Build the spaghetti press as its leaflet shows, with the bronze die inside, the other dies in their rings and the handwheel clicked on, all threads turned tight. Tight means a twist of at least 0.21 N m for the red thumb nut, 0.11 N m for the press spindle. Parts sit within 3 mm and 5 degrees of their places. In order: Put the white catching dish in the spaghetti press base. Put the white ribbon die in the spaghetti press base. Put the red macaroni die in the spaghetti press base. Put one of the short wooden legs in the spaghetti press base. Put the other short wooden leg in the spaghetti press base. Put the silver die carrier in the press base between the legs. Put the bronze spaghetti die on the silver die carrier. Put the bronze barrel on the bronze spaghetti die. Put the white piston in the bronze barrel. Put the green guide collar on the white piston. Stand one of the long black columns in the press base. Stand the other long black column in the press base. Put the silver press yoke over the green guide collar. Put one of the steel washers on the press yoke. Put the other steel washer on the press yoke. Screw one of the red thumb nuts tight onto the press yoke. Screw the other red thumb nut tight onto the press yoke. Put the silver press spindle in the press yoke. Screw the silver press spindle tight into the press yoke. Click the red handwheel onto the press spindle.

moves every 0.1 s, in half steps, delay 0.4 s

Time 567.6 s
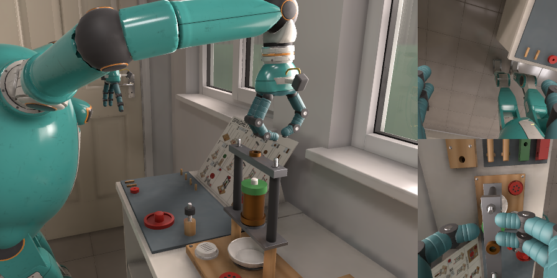C516 R534545408507600501407507464016t500483629i512516630m488516630e460501386 L405561586500600501556501417126t500575645i512426647m488426647e340511620

Rt500477516i500524516m500524516
Rt500458517i500544516m500544516
Rt500453509i500549508m500549508
Rt500466501
Rt500481497i500517498m500517498
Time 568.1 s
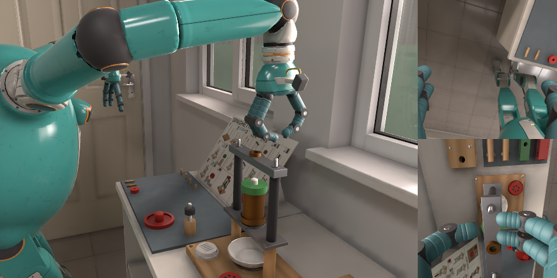C516 R534546408507600501407507464045t500469642i512531643m488531643e460501386 L405561586500600501556501417126t500575645i512426647m488426647e340511620

hold
hold
R488508519t500504500i500496500m500496500
R473518544t500512500i500488500m500488500
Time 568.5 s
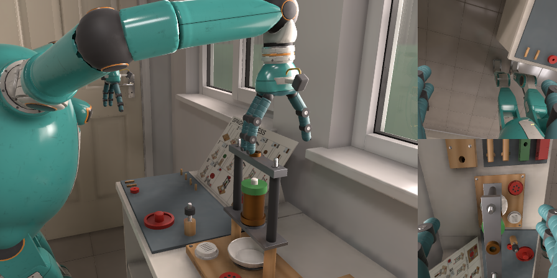C516 R534546408507600501407507464126t500428647i512572647m488572647e460501386 L405561586500600501556501417126t500575645i512426647m488426647e340511620

R459526568500496500500t500512500
R450532582501490501500t500510499i500490499m500490499
R446536589501484501500t500507499i500490499m500490499
R444538590500480503500t500505500i500489500m500489500
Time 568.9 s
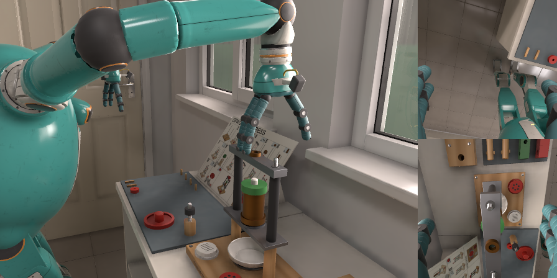C516 R531548413507600501407507464121t500431646i512568647m488568647e459501385 L405561586500600501556501417126t500575645i512426647m488426647e340511620

R441538590500474503500t500505500i500488500m500488500
R440540588500472503500t500506500i500488500m500488500
R440540585501472501500t500508500i500488500m500488500
R437540583501472501500t500508500i500488500m500488500
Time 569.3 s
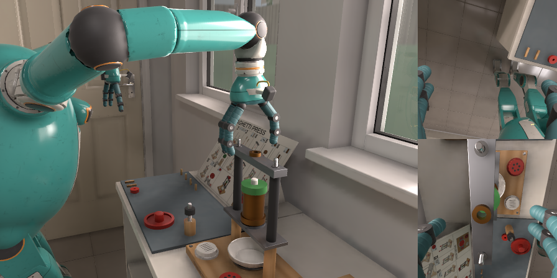C516 R519556434506600501412506452093t500442646i512553647m488553647e459501385 L405561586500600501556501417126t500575645i512426647m488426647e340511620

R432542579500470503500t500509500i500488500m500488500e525508524
R429546577500470503500t500509500i500489500m500489500
R431544575500470503500t500509500i500495500m500495500
R429546574500470503500t500509500i500496500m500496500
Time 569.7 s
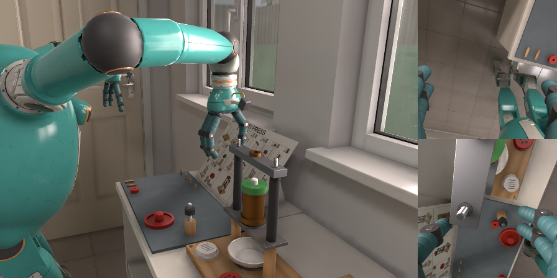C516 R506565452505600502425505435070t500451646i512538647m488539647e463503388 L405561586500600501556501417126t500575645i512426647m488426647e340511620

R429546574499472501500t500508500i500499500m500499500
R429546574500472500500t500502499i500496499m500495499
R431546575501472501500t500503500i500499500m500499500
R431548575500470503500t500502500i500499500m500499500
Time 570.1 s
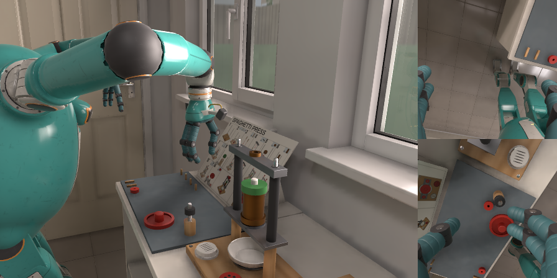C516 R491575469503600502441503419052t500462646i512531647m488531647e470507396 L405561586500600501556501417126t500575645i512426647m488426647e340511620

R431548575499470501500t500506500i500497500m500498500e542540587
R432546574499472501500t500501500i500499500m500500501e536540592
R431544575500472500500t500504500i500498500m500498500e530544597
R429548574499472501500t500501500i500502500m500501500e524548603
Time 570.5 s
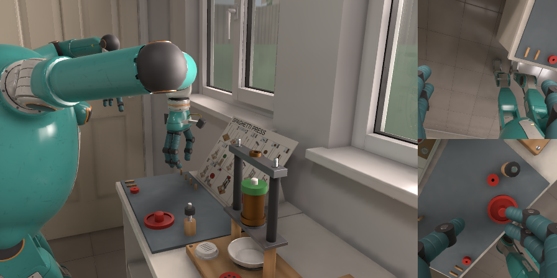C516 R476586486501600501460502409046t500466645i512529646m488529646e480515410 L405561586500600501556501417126t500575645i512426647m488426647e340511620

R431544575500472500500
R432544577500472500500m500502500
R431546575500476500500
R431544575500482500500
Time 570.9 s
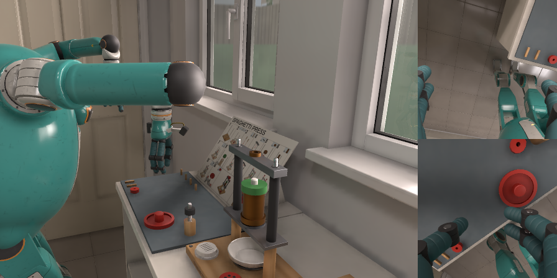C516 R463595500501600500477500403041t500469645i512528646m488528647e487525431 L405561586500600501556501417126t500575645i512426647m488426647e340511620

R432542574501488501500
R435540571501494501500
R447534555
R463524540e480516552
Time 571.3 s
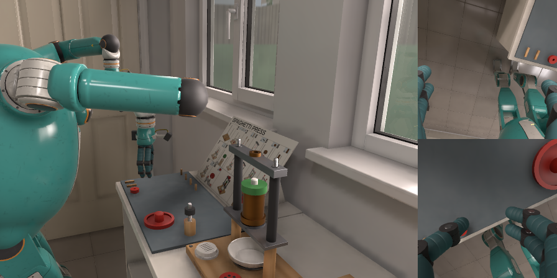C516 R447606519501600499496499400043t500469645i512529646m488529647e486535455 L405561586500600501556501417126t500575645i512426647m488426647e340511620

R482512519
hold
R500500500
hold
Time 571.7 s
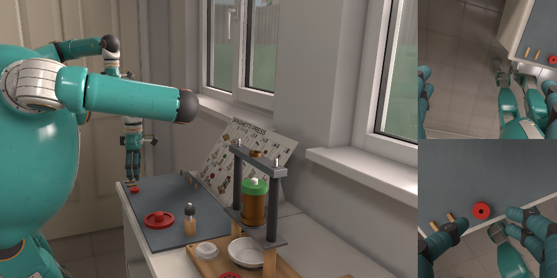C516 R437612529500600499497499400043t500469645i512530646m488530647e481542471 L405561586500600501556501417126t500575645i512426647m488426647e340511620

R500502500
R500516500
R501534501
R501546501
R501550501501500501500
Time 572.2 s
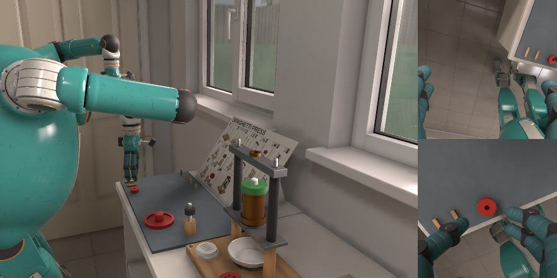C516 R437612530500600500497500400043t500469645i512530646m488530647e481542472 L405561586500600501556501417126t500575645i512426647m488426647e340511620

R499544501
R499534501
R500520500
hold
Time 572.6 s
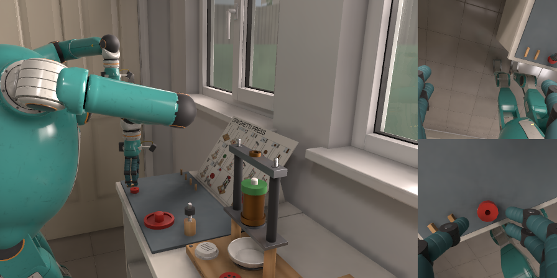C516 R437620530500600500497500400043t500469645i512530646m488530647e479547472 L405561586500600501556501417126t500575645i512426647m488426647e340511620

hold
hold
Rt500505500i500495500m500495500
hold
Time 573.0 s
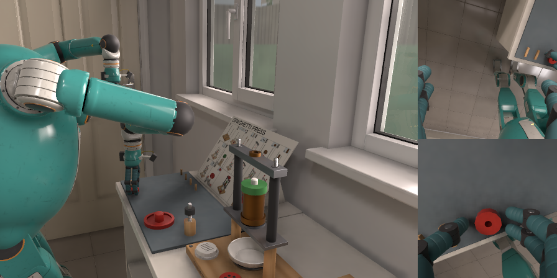C516 R437626530500600500497500400043t500469645i512530646m488530647e478550472 L405561586500600501556501417126t500575645i512426647m488426647e340511620

Rt500505500m500495500
Rt500505500i500495500m500495500
Rt500505500m500495500
Rt500505500i500496500m500495500
Rt500505500i500496500m500495500
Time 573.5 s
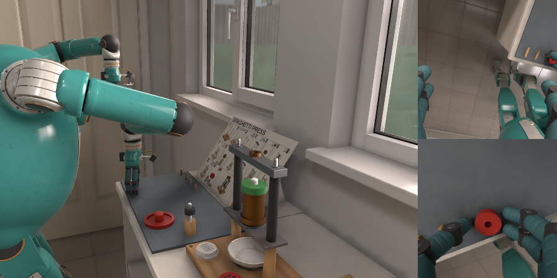C516 R437626530500600500497500400034t500474645i512525646m488525647e478550472 L405561586500600501556501417126t500575645i512426647m488426647e340511620

Rt500500501i500496500m500495500
Rt500499500i500499500m500500499
Rt500512496i500493498m500492497
Rt500524490i500485495m500484494
Rt500530485i500479491m500477491
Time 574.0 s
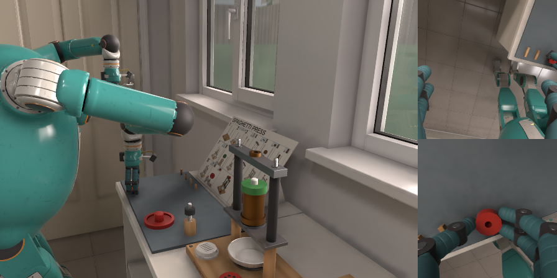C516 R437626530500600500497500400025t500478646i512520647m488520647e478550472 L405561586500600501556501417126t500575645i512426647m488426647e340511620

R499488499i500478491
R502468496i500477490m500476490
R510448488500498500500
R521438470
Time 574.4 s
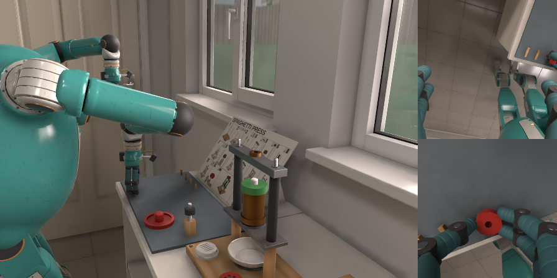C516 R437626530500600500497500400020t500482645i512519646m488519646e478550472 L405561586500600501556501417126t500575645i512426647m488426647e340511620

R534436449499494499500
R546438432499488499500
R553442421499482501500t500524489i500479492m500478492
R556446416499478501500t500526487i500477491m500476490
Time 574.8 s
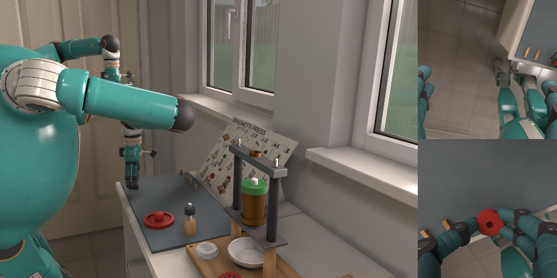C516 R439617527500600501498501400020t500482644i512519646m488519646e482544468 L405561586500600501556500417126t500575645i512426647m488426647e340511620

R555450419499476501500
R557450417499474499500e501438392
R557450417499474499500
R558452419497474500500t500521491i500481493m500480493
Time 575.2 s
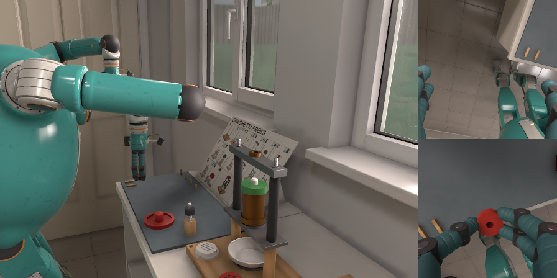C516 R448605513500600500508500400020t500482645i512519646m488519646e487533449 L405561586500600501556500417126t500575645i512426647m488426647e340511620

R558454419499472501500t500518492i500484494m500482494
R560450420500472500500
R560450420499472499500
R560450420497472500500
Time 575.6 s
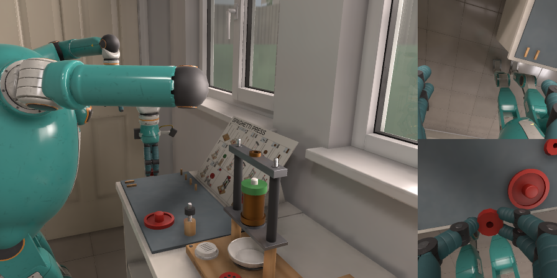C516 R460594495500600500527500404020t500482644i512519646m488519646e486520424 L405561586500600501556500417126t500575645i512426647m488426647e340511620

R560450420497474500500
R560450420499474501500
R560450417500472500500
R560452417499472499500
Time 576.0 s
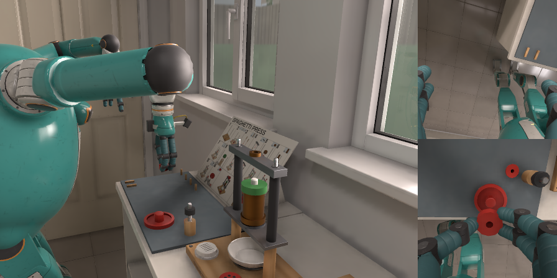C516 R473583477500600500546500411020t500482645i512519646m488519647e476510402 L405561586500600501556500417126t500575645i512426647m488426647e340511620

R558452419499472499500
R560450417499472501500
R561452419499472501500
R562454420499472499500
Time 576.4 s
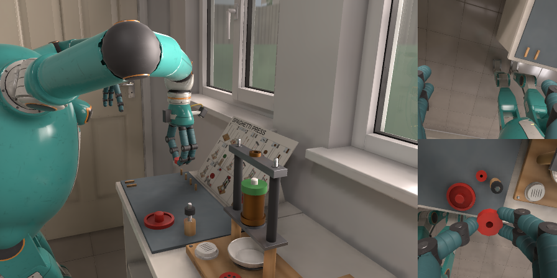C516 R485572459500600500562500422020t500482645i512519646m488519647e463503388 L405561586500600501556500417126t500575645i512426647m488426647e340511620

R565456420499472499500
R568458421499472499500
R571460421500474500500t500520491i500483493m500481492
R574462424500478500500t500523489i500480492m500479491
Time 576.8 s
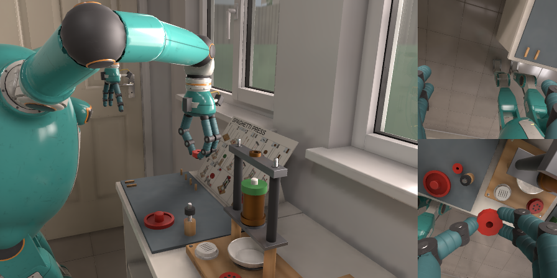C516 R498561441500600500577500436020t500482645i512519646m488519647e453498382 L405561586500600501556500417126t500575645i512426647m488426647e340511620

R574466426497482500500t500526488i500478491m500477490
R572472433497486500500t500527487m500476490
R560478447499490499500
R542486463
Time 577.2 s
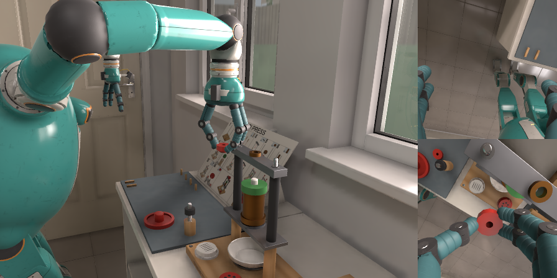C516 R512552424500600500588500452020t500482645i512519646m488519646e452498381 L405561586500600501556500417126t500575645i512426647m488426647e340511620

R526490476
R520492484
R515496489
hold
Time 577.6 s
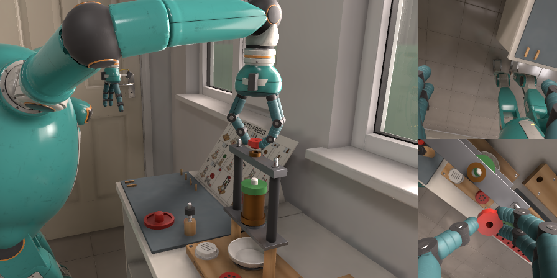C516 R526546410500600500592500460020t500482645i512519646m488519646e458500384 L405561586500600501556501417126t500575645i512426647m488426647e340511620

hold
hold
R514506506499500499500
R525512512497500497500
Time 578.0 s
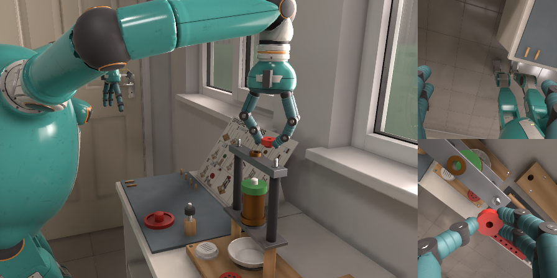C516 R529545407500600500592500460020t500482645i512519646m488519646e459501386 L405561586500600501556501417126t500575645i512426647m488426647e340511620

R521520511
R508522503
R501520499
R500516500
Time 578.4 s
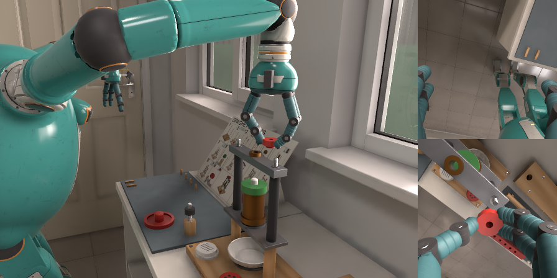C516 R531546408501600499592499460020t500482645i512519646m488519646e462502387 L405561586500600501556501417126t500575645i512426647m488426647e340511620

R499514501
R500514500
R500518500i500477490
R500520500
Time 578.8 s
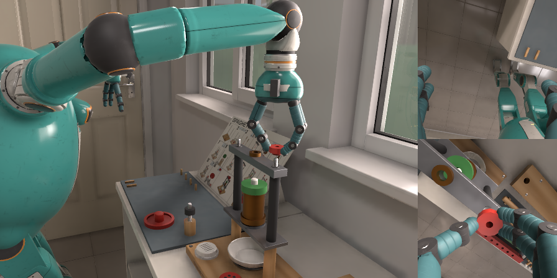C516 R533550408502600498592498460020t500482645i512519646m488519646e462503388 L405561586500600501556501417126t500575645i512426647m488426647e340511620

R500514500
hold
hold
R500502500503514503500
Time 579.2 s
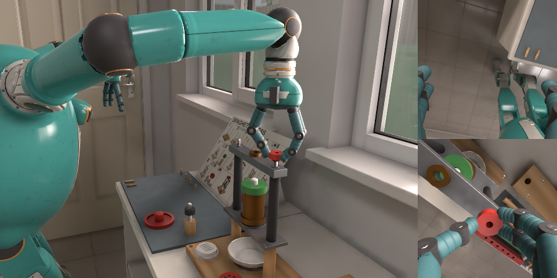C516 R533554409502600498592498460020t500482645i512519646m488519646e462503387 L405561586500600501556501417126t500575645i512426647m488426647e340511620

R501500501504532504500
R501500501503562503500
R503500503500590500500
R503500503500602500500
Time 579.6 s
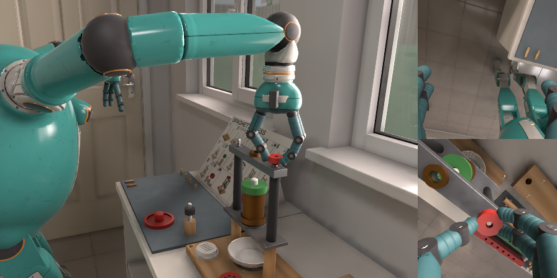C516 R533554409501600499590498457020t500482645i512519646m488519646e462503387 L405561586500600501556501417126t500575645i512426647m488426647e340511620

R503500503500606500500t500524489i500480492m500478491
R503500503500608500500t500525488i500479491
R504500502500606500500t500527487i500478491m500476490
R504500502500606500500
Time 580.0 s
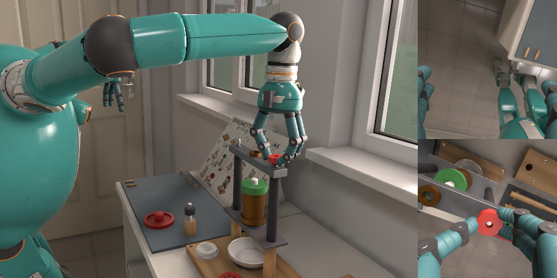C516 R533554409500600500551500414020t500482645i512519646m488519646e463504388 L405561586500600501556501417126t500575645i512426647m488426647e340511620

R504500502499606499500
R504500502499606499500
R506500500500606500500
R504500499500606500500
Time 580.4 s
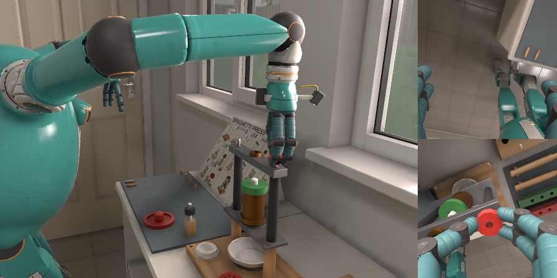C516 R533554409500600500485500401020t500482645i512519646m488519646e463504388 L405561586500600501556501417126t500575645i512426647m488426647e340511620

R504500499500606500500
R504500499499606499500
R504500499499606499500
R503500497499606499500
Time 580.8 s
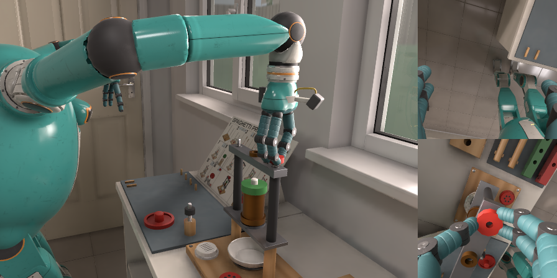C516 R534554409499600500414499449020t500482645i512519646m488519646e464505388 L405561586500600501556501417126t500575645i512426647m488426647e340511620

R503500497499606499500e499494501
R503500497499606499500
R500500497500606497500
R500500497500608497500
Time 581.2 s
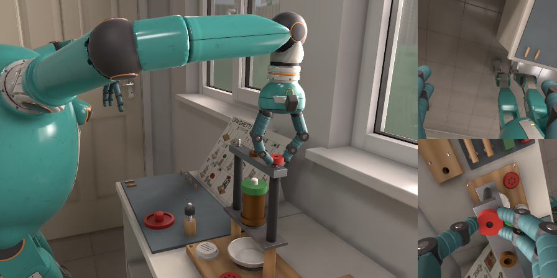C516 R534554408500600500401500515020t500482645i512519646m488519646e464505388 L405561586500600501556501417126t500575645i512426647m488426647e340511620

R500502497500608500500
R500502497500606500500
R499500499499606501500
R499500499497606500500
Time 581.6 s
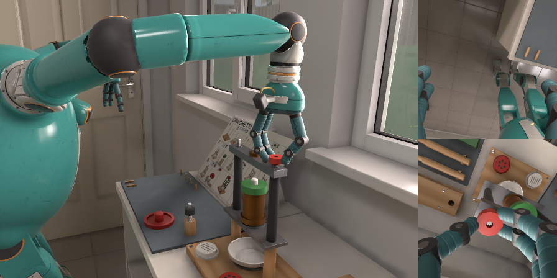C516 R534554408500600500440500580020t500482645i512519646m488519646e463504388 L405561586500600501556501417126t500575645i512426647m488426647e340511620

R499502499499608499500t500524489i500479491m500478491
R500502500499606499500t500519492i500482493m500482493
R499502501500600500500t500522490i500480492m500479492
R500502500500564500500t500525488i500478491m500477491
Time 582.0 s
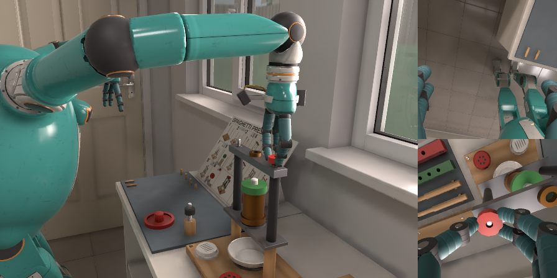C516 R533554408500600500524500597020t500482645i512519646m488519646e463504388 L405561586500600501556501417126t500575645i512426647m488426647e340511620

R500502500500524500500t500527487i500478490m500476490
Rt500524489i500480492m500479492
Rt500527487i500478490m500477490
Rt500519492i500484494m500484494
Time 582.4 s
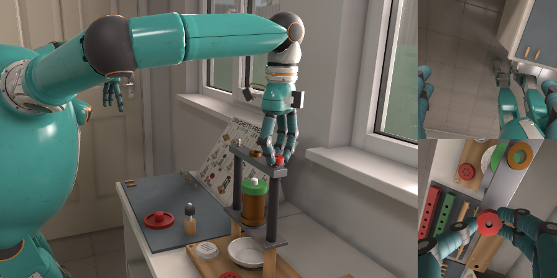C516 R533554408500600500576500564020t500481645i512519646m488518646e462504387 L405561586500600501556501417126t500575645i512426647m488426647e340511620

R501500499499498501500t500507498i500495499m500494499
R501500499499494501500t500499500i500501500m500501500
R501500499500486500500t500498500i500502500m500502500
R503500500500472500500t500497500i500503500m500503500
R503500500501440501500t500497500i500504500m500504500
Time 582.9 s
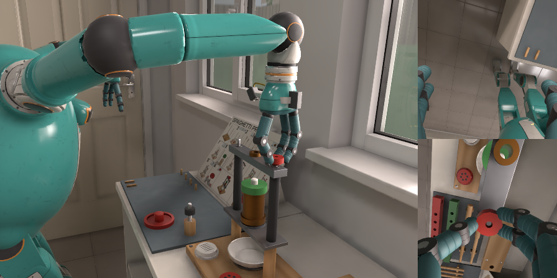C516 R533554408500600500579500562021t500481645i512519646m488519647e462504387 L405561586500600501556501417126t500575645i512426647m488426647e340511620

R503500500501408501500t500494500i500506500m500507500
R501500499500394500500t500494500i500504500m500505500
R500500500500392500500t500497500m500503500e499494501
R501500501501392501500
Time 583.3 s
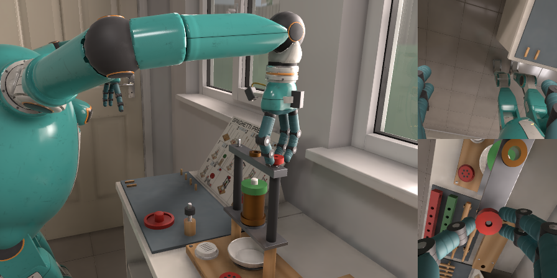C516 R533554408500600500561500579028t500477646i512522646m488522647e463504388 L405561586500600501556501417126t500575645i512426647m488426647e340511620

R501498501503390500500
R503502500500390500500
R503500500500390500500
R501500501500392500500
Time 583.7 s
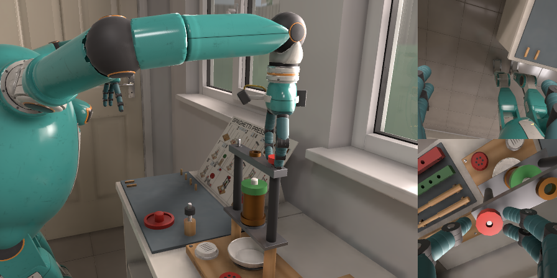C516 R533554408500600500487500599037t500472646i512526646m488527647e463503388 L405561586500600501556501417126t500575645i512426647m488426647e340511620

R500500503500390500500
R500500503501390501500
R500500503501392501500
R501500501501392499500
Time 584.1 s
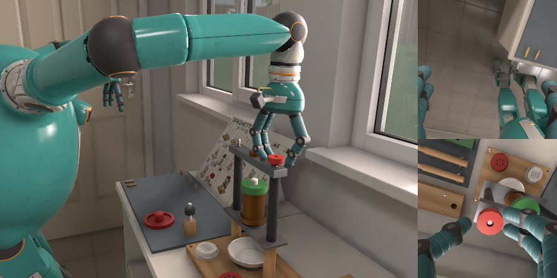C516 R534554408500600500420500559037t500472646i512526646m488527647e463504388 L405561586500600501556501417126t500575645i512426647m488426647e340511620

R500500500501390499500
R499500501500392500500
R499500501500390500500
R499500501501390501500
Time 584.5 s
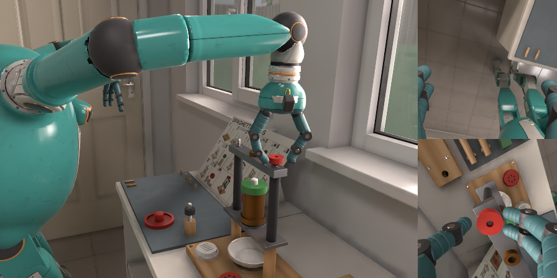C516 R534554408500600500402500483037t500472646i512526646m488527647e463504388 L405561586500600501556501417126t500575645i512426647m488426647e340511620

R499500501501390501500
R499502501500392500500e497494500
R497500500500390500500
R497498500500390500500
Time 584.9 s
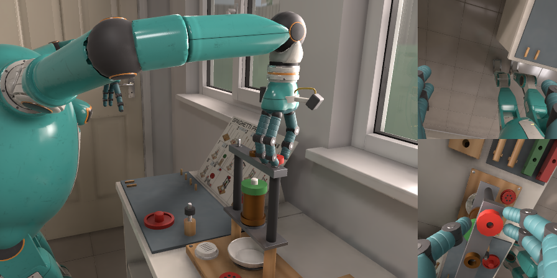C516 R534554409500600500445500417037t500472646i512526646m488527647e463504388 L405561586500600501556501417126t500575645i512426647m488426647e340511620

R499502499501392501500
R499500499501392501500
R499500499501390499500
R499500499501392499500
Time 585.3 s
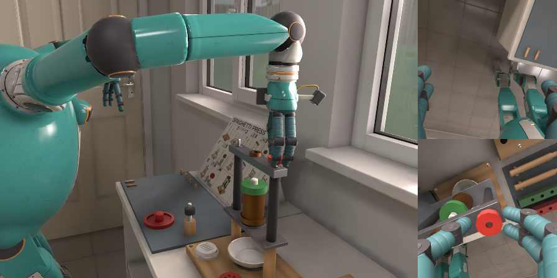C516 R533554409500600500522500402037t500472646i512526646m488527647e463504388 L405561586500600501556501417126t500575645i512426647m488426647e340511620

R499500499501392501500
R500500500501390501500
R501500499500398500500
R500500497500436500500
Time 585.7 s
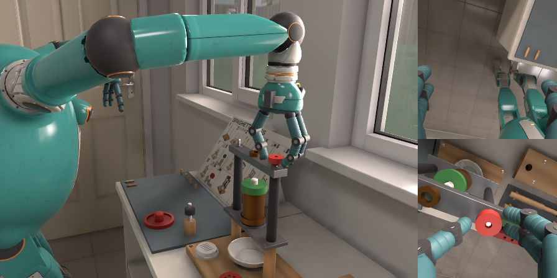C516 R533554409500600500585500448037t500472646i512526646m488527647e462504387 L405561586500600501556501417126t500575645i512426647m488426647e340511620

R499500499500476500500
R500500500
hold
Rt500505500i500496500m500495500
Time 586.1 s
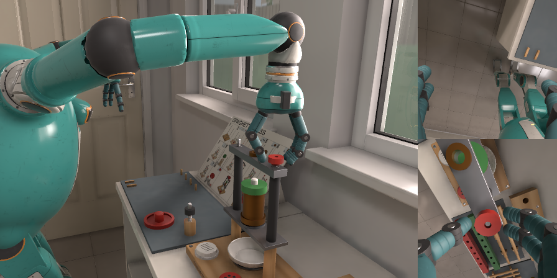C516 R533554408500600500599500513037t500472646i512526646m488527647e463504388 L405561586500600501556501417126t500575645i512426647m488426647e340511620

hold
Rt500505500i500496500m500495500
Rt500505500i500496500m500495500
Rt500503500i500496500m500495500
Rt500500499i500496500m500495500
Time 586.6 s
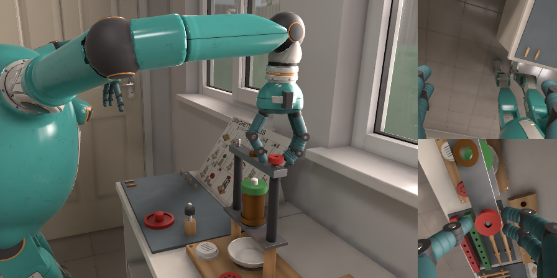C516 R533554408500600500599500514031t500476646i512524646m488523647e463504387 L405561586500600501556501417126t500575645i512426647m488426647e340511620

Rt500500499i500496500m500500499
Rt500502499i500501500m500498499
Rt500513496i500493498m500491497
Rt500523491i500486494m500483494
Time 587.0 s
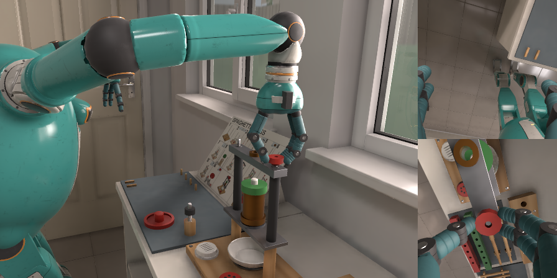C516 R533554408500600500599500514025t500477645i512519647m488520647e463504387 L405561586500600501556501417126t500575645i512426647m488426647e340511620

R500500500500508500500t500522491i500485494m500482494
R500500500500546500500
R501500501500586500500
R501500501499608499500
R501500501499612499500
R501500501500612500500t500523490i500484495m500480493
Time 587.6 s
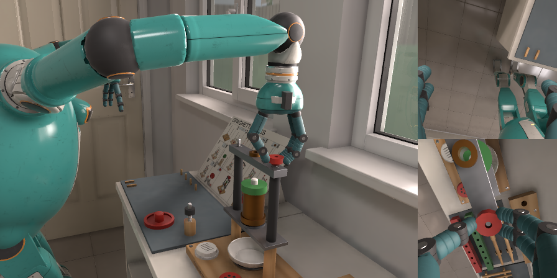C516 R533554408500600500600500500022t500480645i512518646m488519647e463504387 L405561586500600501556501417126t500575645i512426647m488426647e340511620

R501500501500612500500t500526488i500482493m500478491e501492504
R501500501500612500500t500520491i500487495m500482493
R503500503500612500500t500523490i500485494m500480492
R503500500500612500500t500525488i500482493m500478491
